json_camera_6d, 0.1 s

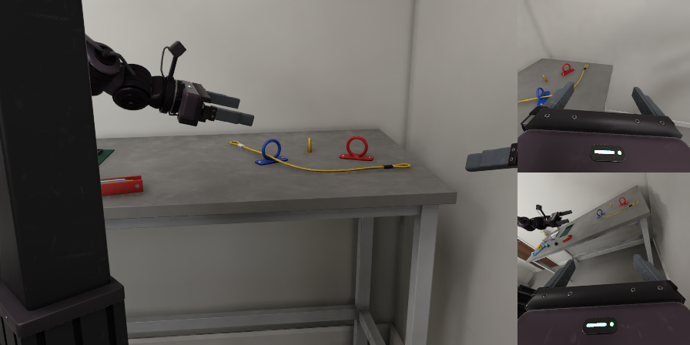R 316 6 708, -36 6 93, 90 30 33, 110. L -37 -120 1109, 93 17 33, 25 37 -90, 110. Base. Camera 421, -1 -95 -31
{"right": {"position": [0.316, 0.006, 0.708], "rotation": [0.253, -0.953, 0.165, 0.896, 0.295, 0.331], "gripper": 0.110}, "left": {"position": [-0.037, -0.120, 1.109], "rotation": [0.272, -0.914, -0.300, 0.250, 0.369, -0.895], "gripper": 0.110}, "base": [0.000, 0.000, 0.000]}

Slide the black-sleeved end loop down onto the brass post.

{"right": {"position": [0.316, 0.006, 0.708], "rotation": [0.253, -0.954, 0.164, 0.896, 0.295, 0.332], "gripper": 0.110}, "left": {"position": [-0.037, -0.119, 1.109], "rotation": [0.272, -0.914, -0.302, 0.250, 0.370, -0.895], "gripper": 0.110}, "base": [0.030, 0.034, -0.108]}
